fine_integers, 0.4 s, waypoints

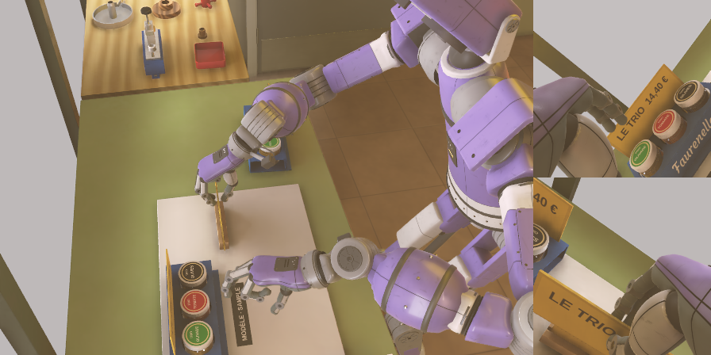R 560 -22 120, 0 1 -100, 100 2 0, 11, tips 16 34 123, 23 60 125, 6 60 124, -10 40 65. L 520 277 169, 42 7 -91, -86 35 -37, 76, tips 15 -1 125, 24 -92 125, 6 -93 126, -10 -40 66. Base. Camera 584 834 1069, -11 -69 -72, -99 15 1
55985,-2195,12007,-21991,-22353,-87,1083,1558,3419,12306,2310,5989,12467,634,6015,12449,-1005,3979,6534,52038,27720,16868,-15721,22386,-2565,7603,1519,-119,12461,2409,-9175,12549,588,-9267,12585,-982,-3995,6568,0,0,0

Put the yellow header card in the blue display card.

56019,-2235,11809,-22137,-22292,21,1807,1508,2997,12412,2366,6334,12505,603,6346,12551,-1004,4038,6510,52016,27692,16865,-15718,22382,-2568,7634,1530,-53,12455,2407,-9193,12548,585,-9286,12586,-981,-4012,6498,-10,-11,0
